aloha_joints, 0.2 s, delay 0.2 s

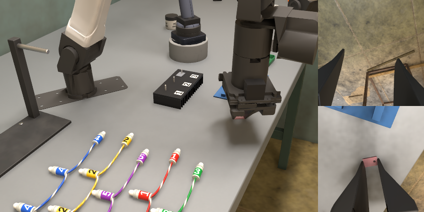R joints 38 25 99 56 89 61, 308 -55 12, -2 1 -100, 40 92 0, 19. L joints -1 22 76 79 88 3, 400 295 127, 5 -3 -100, -6 100 -3, 75. Camera 779 -413 387, -79 33 -52, 41 91 -4
[-0.009, 0.387, 1.332, 1.370, 1.539, 0.052, 1.00, 0.660, 0.442, 1.726, 0.982, 1.555, 1.073, 0.26]

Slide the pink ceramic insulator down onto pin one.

[-0.009, 0.387, 1.332, 1.370, 1.539, 0.052, 1.00, 0.660, 0.442, 1.695, 1.016, 1.560, 1.050, 0.21]
